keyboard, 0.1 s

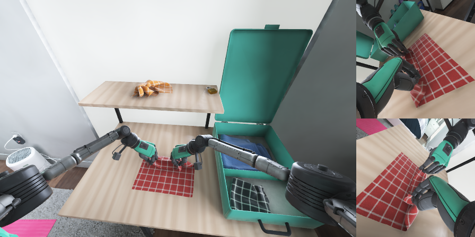R 3 615 391, 1 100 7, -99 -1 17, 0, tips 16 44 122, 19 57 125, 3 56 124, -12 51 122, -28 53 110. L -149 618 408, 0 100 7, -99 -1 14, 0, tips 15 -49 120, 23 -54 125, 5 -51 123, -13 -49 121, -28 -51 109. Base. Head 6 37. Camera 676, 0 63 78, 100 0 0

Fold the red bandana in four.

R> a1 f2 s11 k1 L> a1 f2 s11 k1
